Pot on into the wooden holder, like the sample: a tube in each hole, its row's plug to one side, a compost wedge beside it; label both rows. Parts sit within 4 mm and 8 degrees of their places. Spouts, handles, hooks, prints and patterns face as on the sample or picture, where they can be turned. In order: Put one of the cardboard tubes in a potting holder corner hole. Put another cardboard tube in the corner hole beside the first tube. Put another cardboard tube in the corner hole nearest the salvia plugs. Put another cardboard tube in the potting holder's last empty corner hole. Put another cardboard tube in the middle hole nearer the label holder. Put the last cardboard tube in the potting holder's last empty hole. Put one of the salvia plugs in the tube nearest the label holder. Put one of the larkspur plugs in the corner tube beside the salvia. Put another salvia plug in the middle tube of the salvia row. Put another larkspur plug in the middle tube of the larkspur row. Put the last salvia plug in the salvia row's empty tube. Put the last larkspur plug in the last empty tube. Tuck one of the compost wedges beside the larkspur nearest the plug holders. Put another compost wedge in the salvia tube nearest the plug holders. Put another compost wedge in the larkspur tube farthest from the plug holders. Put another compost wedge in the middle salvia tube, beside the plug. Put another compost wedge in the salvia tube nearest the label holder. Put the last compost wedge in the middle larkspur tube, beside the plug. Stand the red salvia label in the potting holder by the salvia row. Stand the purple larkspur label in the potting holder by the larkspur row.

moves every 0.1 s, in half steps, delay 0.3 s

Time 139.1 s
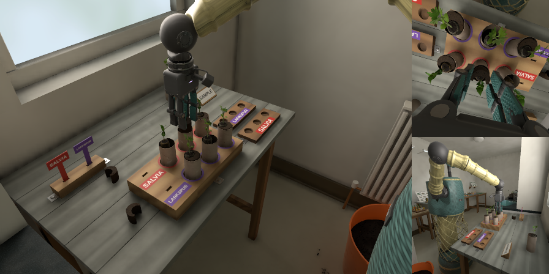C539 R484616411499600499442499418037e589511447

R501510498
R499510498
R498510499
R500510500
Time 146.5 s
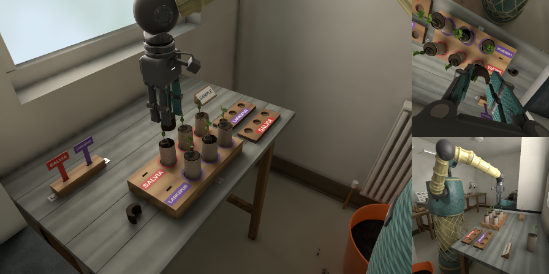C539 R477600391499600499452499412037e581503437

R479526515500502500500
R488510507
hold
hold
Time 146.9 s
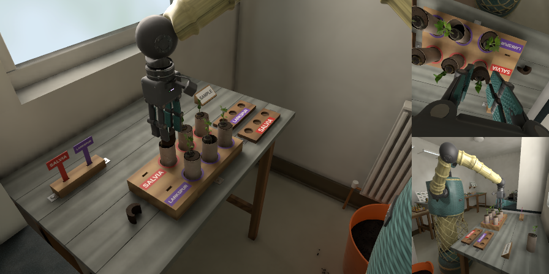C539 R475611393500600499442499419037e577507437

hold
R500500500
R500504500
R499508502
R500510500
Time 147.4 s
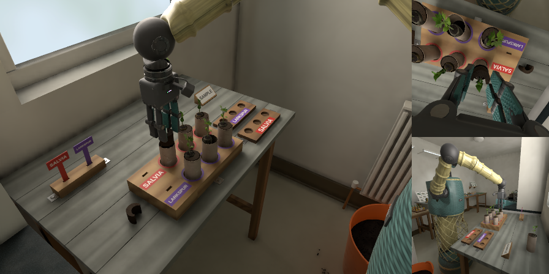C539 R473613394500600499442499418037e575508437

R498510499
R499510498
R500510500
R500510500
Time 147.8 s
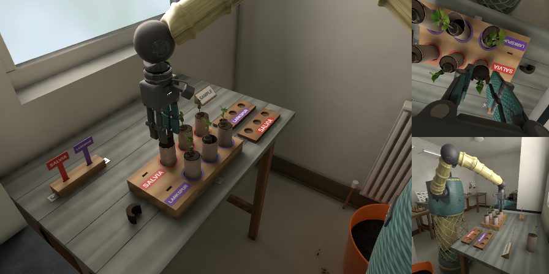C539 R473614395500600499442499418037e575509438

R500510500
R501510498
R501512498
R500512500
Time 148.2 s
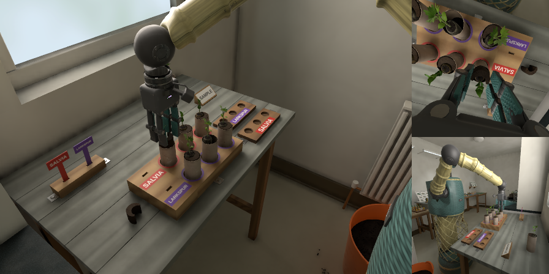C539 R473617395500600499442499418037e574510438

R500510500
R500510500
R500508500500500500514
hold
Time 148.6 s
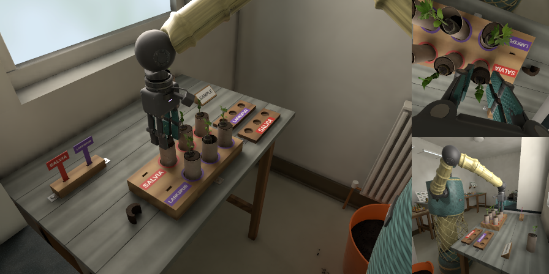C539 R473619394500600499442499418037e573511438

hold
R501500498
hold
hold
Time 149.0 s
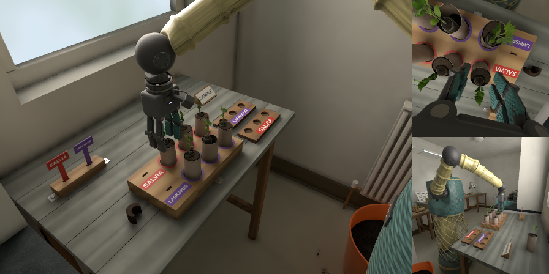C539 R473621395500600499442499418051e573512438

hold
R500486500
R500470500
R501442498500498500500
R498420493500496500500
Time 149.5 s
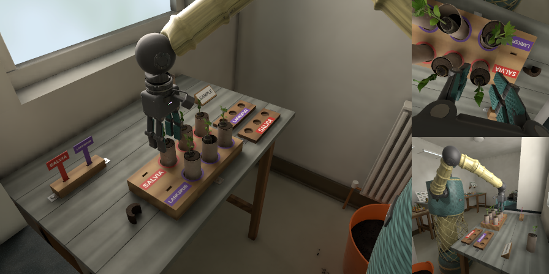C539 R473621394500600499442499418051e573512438

R493412481500492500500
R485426465500486500500
R474464441500484500500
R468504425500484500500
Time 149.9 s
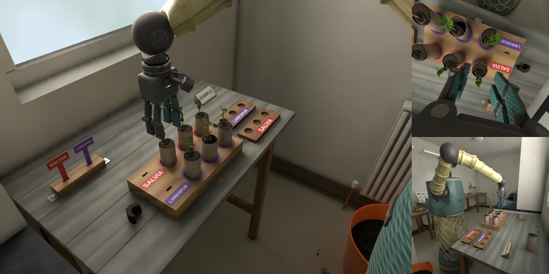C539 R473610394500600499443499418051e576507437

R465540416500482500500
R465562416500482500500
R468574419500480500500
R469578421500480500500
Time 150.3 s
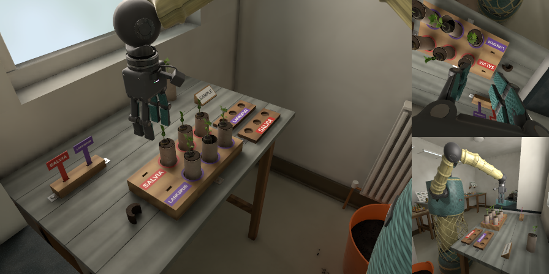C539 R467602381499600499454499411051e571505431

R470582428499482502500
R473584437499482502500
R481580454499484502500
R488572468499486502500
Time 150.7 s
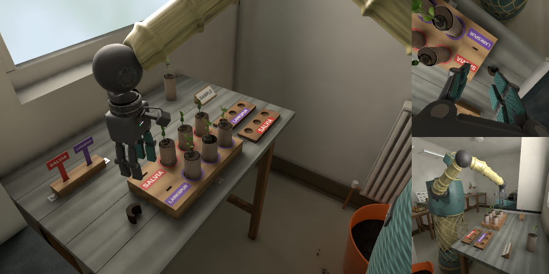C539 R460618364500600500467500405051e556512423

R494552484
R499532496500496500500
R500514500
hold
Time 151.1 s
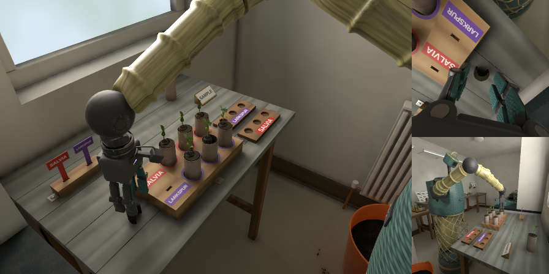C539 R456634354500600499478499402051e544522417

hold
hold
R500510500500502500500
R500520500
R501520498500502500500
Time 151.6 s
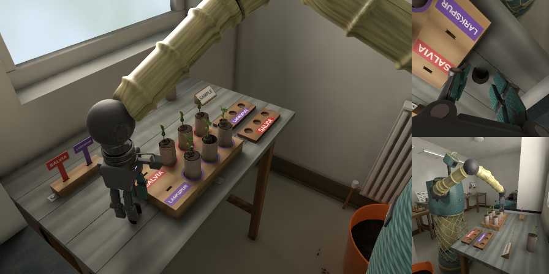C539 R456637354500600500479499402051e543524417

R501512498
hold
R500502500
R500500500500500500484
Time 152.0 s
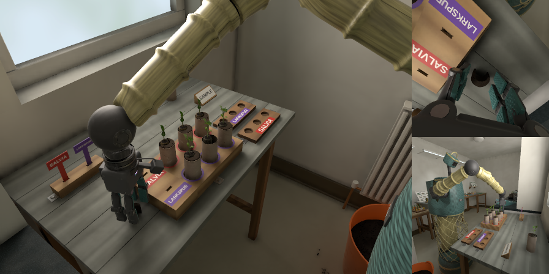C539 R456640354500600500478500402051e542526416

hold
hold
hold
hold
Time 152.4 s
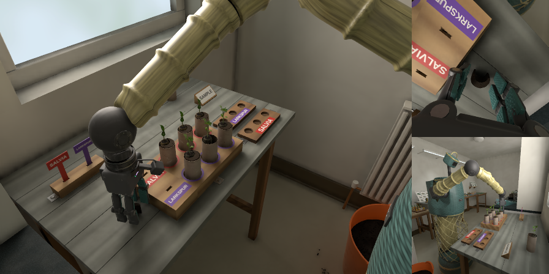C539 R456641354500600500478500403051e542526416

hold
R500488500
R500474500500496500500
R500460500500482500500
R502452501500470500500
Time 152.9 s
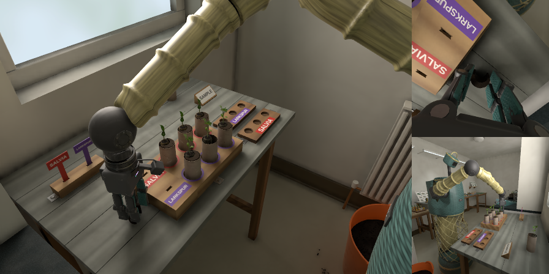C539 R456641354500600500478500403037e542526416

R505450503500464500500
R507450504500462500500
R509452506500462500500
R509452506500462500500
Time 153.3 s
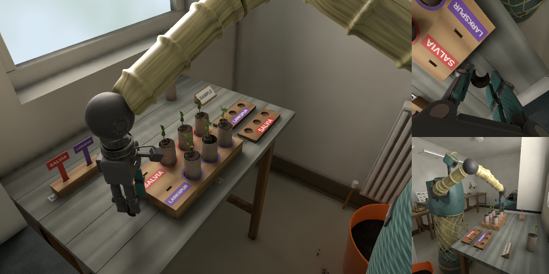C539 R456633354500600499489499401037e544524418

R512452509500462500500
R515452512500462500500
R517454513500462500500
R519456515501462498500
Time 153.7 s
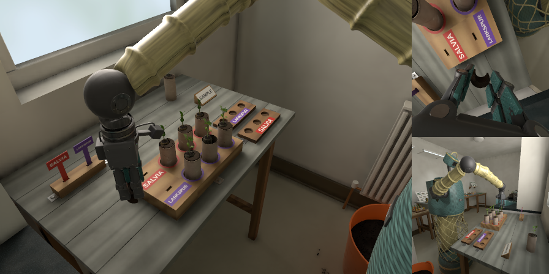C539 R458621356499600499521500402037e548521422

R521460516501462498500
R524462519501462498500
R527464522500462500500
R529464524500462500500
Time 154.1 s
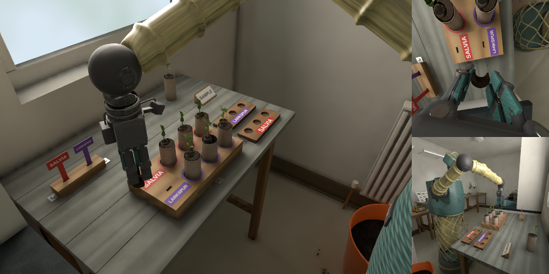C539 R462612359499600500548500412037e554519427

R531468525501462498500
R533470525501462498500
R533474525498462499500
R534476528500462500500
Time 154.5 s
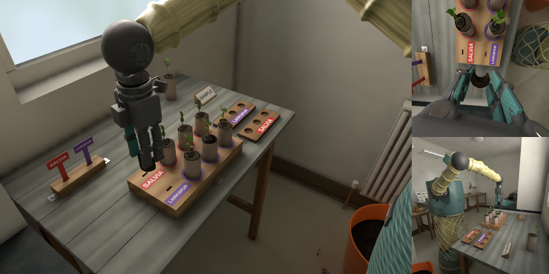C539 R468604364499600500571500430037e561518433

R533478530500462500500
R536478528501462498500
R536480528501462498500
R536480528500462500500
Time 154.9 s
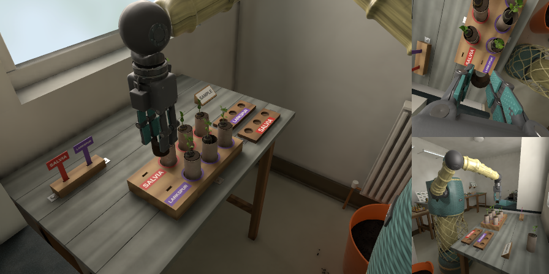C539 R474599369499600499586500449037e569518439

R536480528500462500500
R536480528501462498500
R536480528501464498500
R536482528500464500500
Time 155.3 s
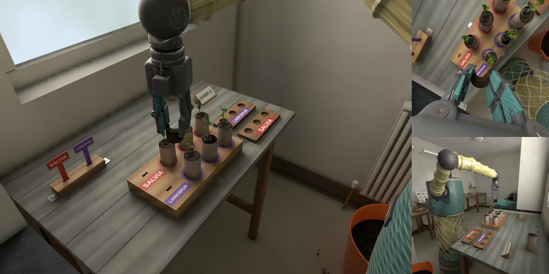C539 R483594376499600499598501480037e578520446

R538484529500462500500
R537486531501462498500
R537492531501462498500
R537500531500462500500
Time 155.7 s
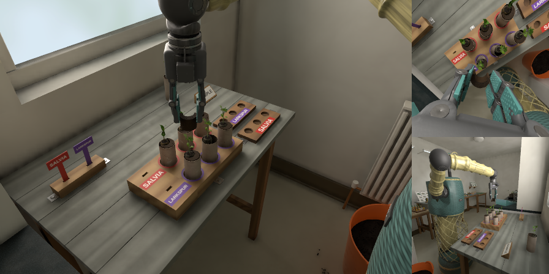C539 R490590381499600499600501504037e587521452

R537510531500462500500
R536518528501462498500
R529528522501462498500
R524536519500462500500
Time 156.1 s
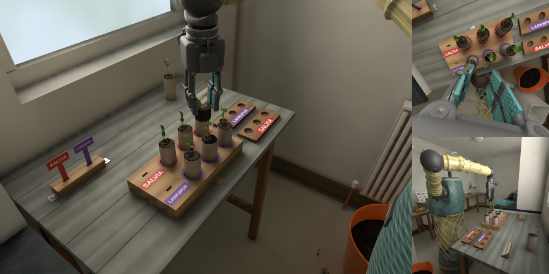C539 R499589389499600499593501535037e596524458

R519544515500462500500
R514546510500462500500
R509548506500462500500
R505550505500464500500
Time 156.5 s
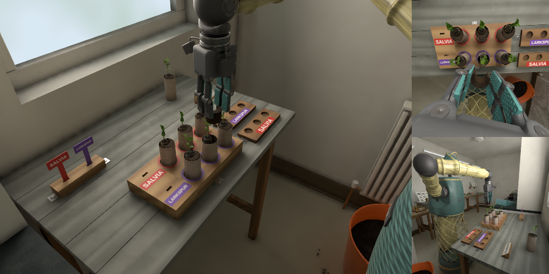C539 R505596394499600499580501561037e603530462

R491550510500476500500e490536508
R479548515500488500500e482532504
R477536515e487522503
R483520510
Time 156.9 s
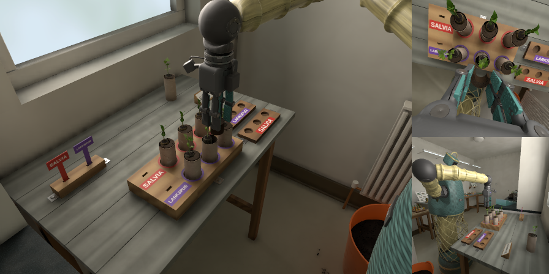C539 R507606396499600499560501580037e605537465

R492506506
hold
hold
hold
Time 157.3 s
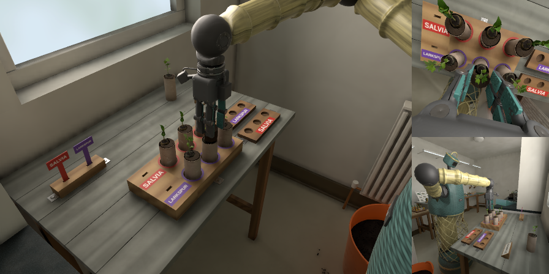C539 R503613399499600499558501581037e602542466

hold
R498500499
R498504499
R499508498
R499510498
R500508500
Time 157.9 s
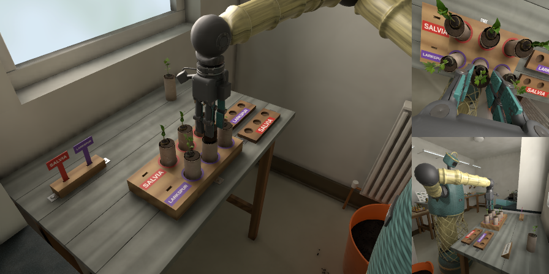C539 R503613399499600499558501581037e602542466

R500508500
R500510500
R501510498
R501510498
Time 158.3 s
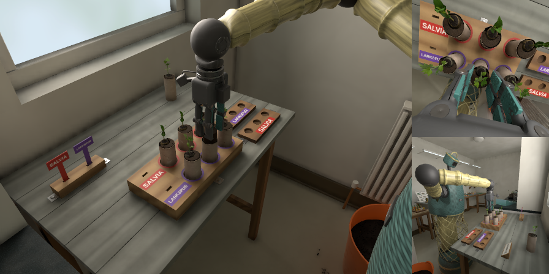C539 R502615399499600499558501581037e601543466

R500510500
R498510499
R498510499
R500510500
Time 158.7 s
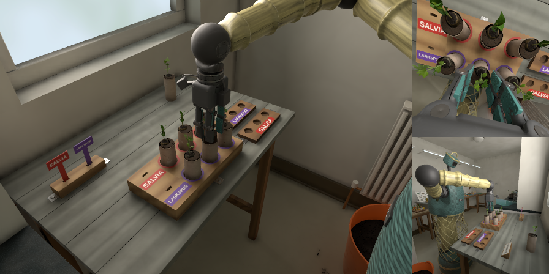C539 R503617399499600499558501581037e601544466

R501510498
R501508498
R500506500500500500515
R500504500
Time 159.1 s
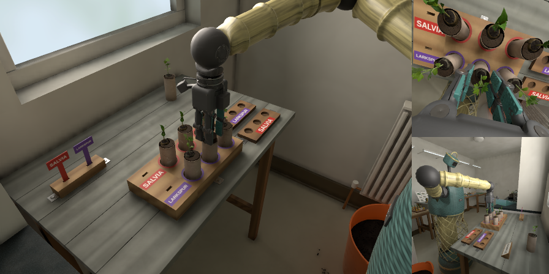C539 R502620399499600499558501581037e601545466

hold
hold
hold
hold
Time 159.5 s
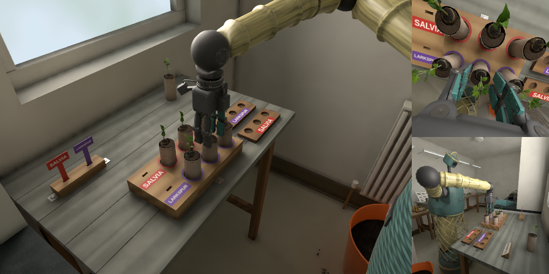C539 R502621399499600499558501581052e601546466

R500486500
R500470500
R500446500502504501500
R496428499502510499500e504468493
R485420496501520498500
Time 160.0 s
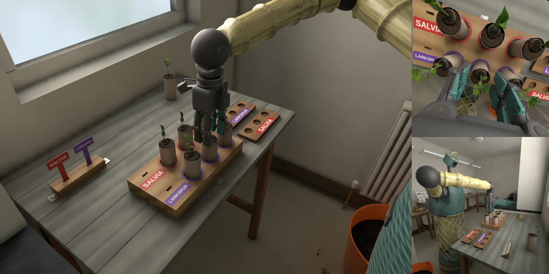C539 R502619399499600499558501581052e601545466

R471428492500530500500
R445448487500534500500
R424470482500536500500
R410490480500538500500
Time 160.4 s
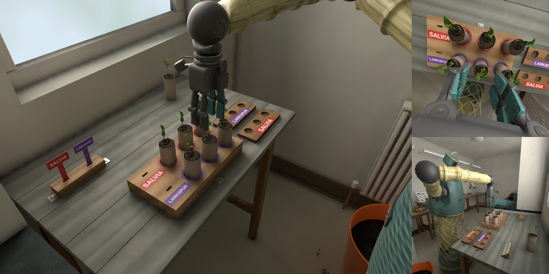C539 R500604399499600500567501575052e601539465

R410502480500538500500
R412508481500538500500
R412510482499538502500
R410512482501538502500
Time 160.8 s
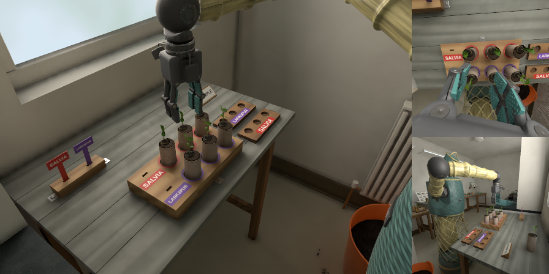C539 R484598395500600499584500554052e589533458

R410514480501538502476
R410514480501538502500
R410512480499538502500
R410512480499538502500
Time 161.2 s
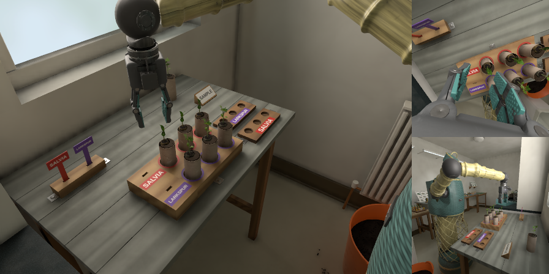C539 R468600392500600499595500531052e573532449

R410514482501538502500
R410514482502536501500
R410514480502536501500
R412516481501538502500
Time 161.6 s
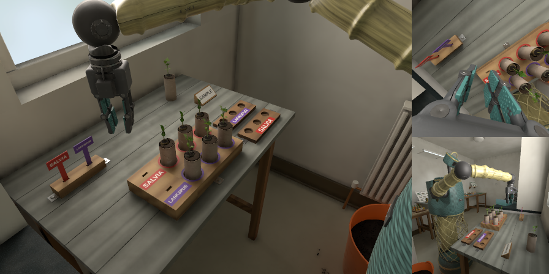C539 R446603387500600499600500499028e557533437

R412516481501538502500
R412520482501538502500
R413524483501538502500
R424532484501534502500
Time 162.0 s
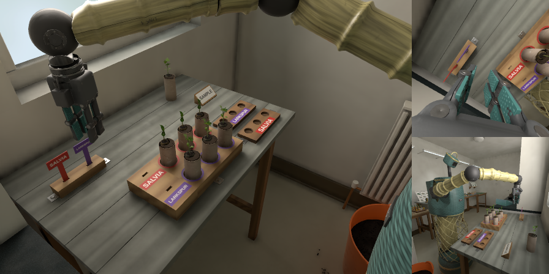C539 R427606383501600499596499472028e542537423

R439536488501530502500
R463532492501520502500
R484526498
R498514501501502502500
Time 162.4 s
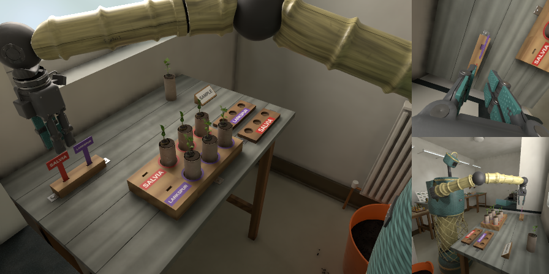C539 R410611380501600499585499448028e528545406

hold
hold
R500500500
R499502502
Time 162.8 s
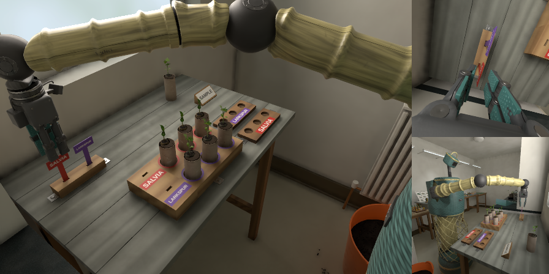C539 R406616379500600500582500442028e524550400

R498510501
R494520500
R494528500
R496530501
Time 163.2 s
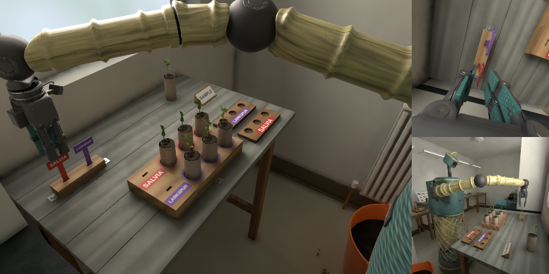C539 R406616379500600500582500442028e524549401

R499524502
R502514501
R500506500
R501502498
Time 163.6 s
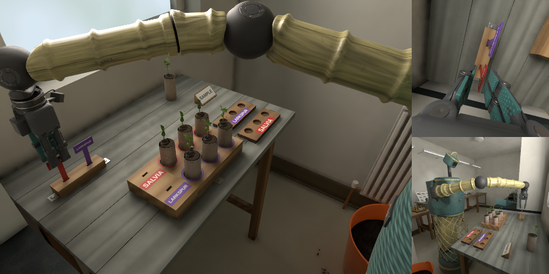C539 R405622379500600500582500442028e523553400

hold
R500500500500500500472
hold
hold
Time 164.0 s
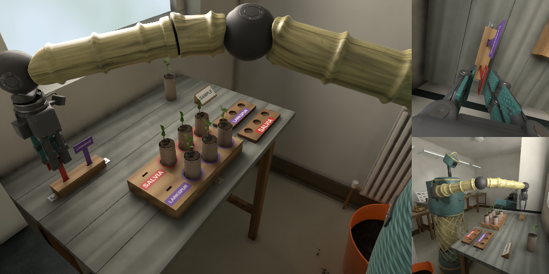C539 R405624379500600500582500442028e523554400

hold
hold
hold
hold
hold
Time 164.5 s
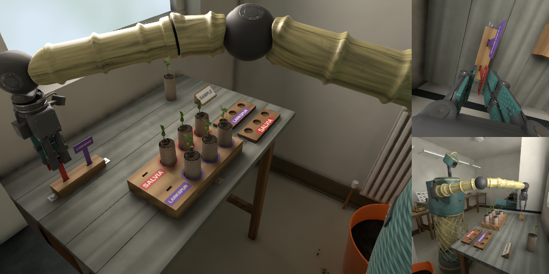C539 R405624379500600500582500442026e523554400

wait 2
R500486500
R500470500
R502444499
R502422499
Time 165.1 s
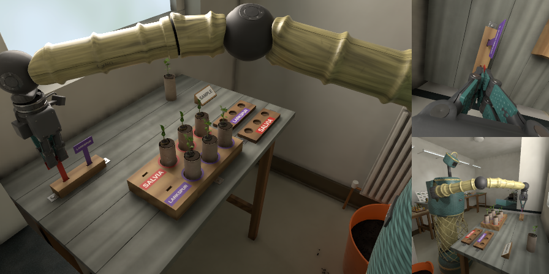C539 R405624379500600500582500442001e523554400

R500404500
R502400499
R513410499
R529432501
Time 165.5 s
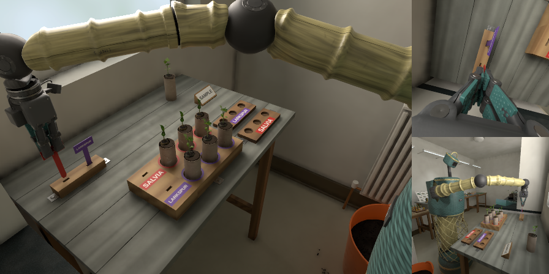C539 R405613379499600500582500442001e524549399

R559464503
R586492504
R602514507
R606528506
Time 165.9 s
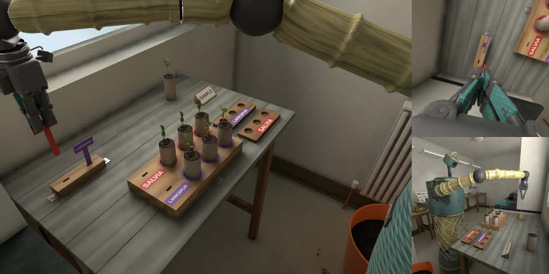C539 R408594379499600500582501442001e527539400

R605538503
R603542503
R601544502499502498500
R598548504
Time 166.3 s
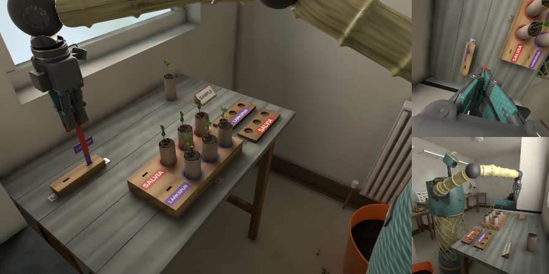C539 R428596380498600501582502442001e542531420

R582548503
R562544502
R537536500499500498500
R516526500
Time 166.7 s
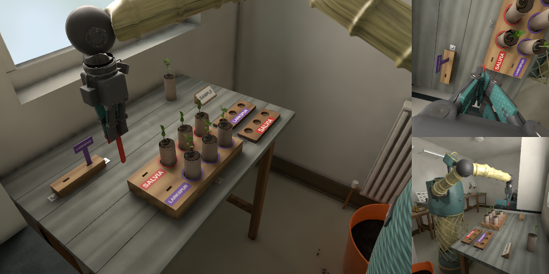C539 R449605381499600501581501442001e556529434

R504514499
hold
R501500498
hold
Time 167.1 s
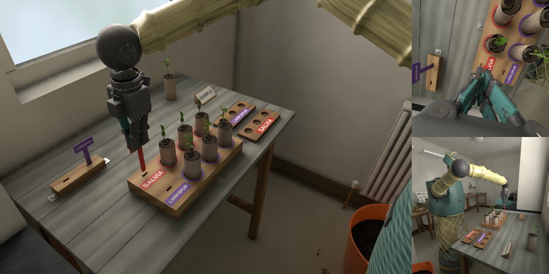C539 R459612381499600500581500442001e561531439

hold
R500504500
R501506498
R501510498
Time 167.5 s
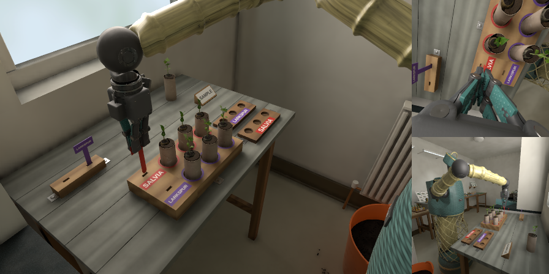C539 R459613381500600500581500442001e561531440

R500510500
R500510500
R500510500
R501510498
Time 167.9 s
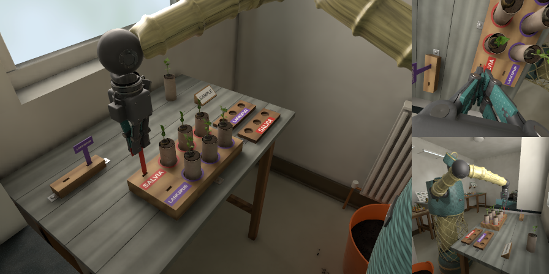C539 R459614381500600500581500442001e560532440

R501510498
R501510498
R500510500
R500510500
